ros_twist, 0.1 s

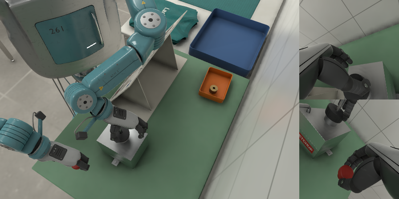R 502 -166 110, -1 0 -100, 72 70 0, 31, tips 15 25 124, 23 71 125, 6 71 125. L 513 22 155, 5 0 -100, -44 -90 -2, 58, tips 35 -12 121, 24 -84 125, 7 -84 126. Base. Camera 798 -51 840, -46 24 -85, 48 88 -1

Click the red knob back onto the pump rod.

right_twist: {linear: {x: -0.041, y: 0.008, z: 0.023}, angular: {x: 0.00, y: -0.04, z: 0.00}}
right_gripper: {position: 0.016}
right_thumb: {thumb_x: 0.000, thumb_y: 0.000, thumb_z: 0.000}
right_index: {index_x: 0.000, index_y: 0.000, index_z: 0.000}
right_middle: {middle_x: 0.000, middle_y: 0.000, middle_z: 0.000}
left_twist: {linear: {x: 0.004, y: -0.002, z: 0.015}, angular: {x: 0.00, y: 0.00, z: 0.00}}
left_gripper: {position: 0.071}
left_thumb: {thumb_x: -0.021, thumb_y: 0.016, thumb_z: -0.008}
left_index: {index_x: 0.000, index_y: 0.000, index_z: 0.000}
left_middle: {middle_x: 0.000, middle_y: 0.000, middle_z: 0.000}
cmd_vel: {linear: {x: 0.000, y: 0.000}, angular: {z: 0.00}}
